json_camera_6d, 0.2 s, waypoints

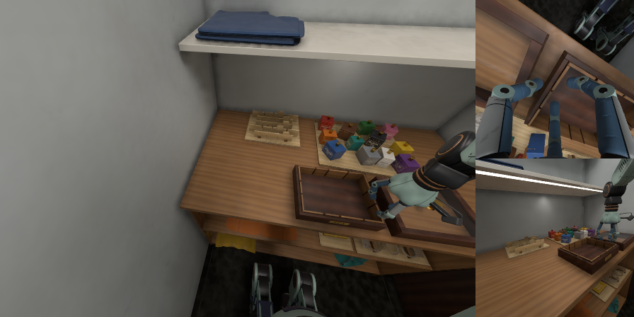R 463 149 507, 0 62 78, -99 -12 10, 45, tips 0 -30 147, 28 14 147, -26 15 147. Base. Camera 565, 0 -62 -78
{"arm": {"position": [0.463, 0.149, 0.507], "rotation": [-0.157, 0.774, -0.614, -0.988, -0.124, 0.097], "gripper": 0.045, "thumb": [0.000, -0.030, 0.147], "index": [0.028, 0.014, 0.147], "middle": [-0.026, 0.015, 0.147]}, "base": [0.000, 0.000, 0.000]}

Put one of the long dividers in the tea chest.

{"arm": {"position": [0.463, 0.146, 0.504], "rotation": [-0.160, 0.773, -0.613, -0.987, -0.131, 0.093], "gripper": 0.044, "thumb": [0.000, -0.030, 0.147], "index": [0.027, 0.015, 0.147], "middle": [-0.026, 0.015, 0.147]}, "base": [0.000, 0.000, 0.000]}
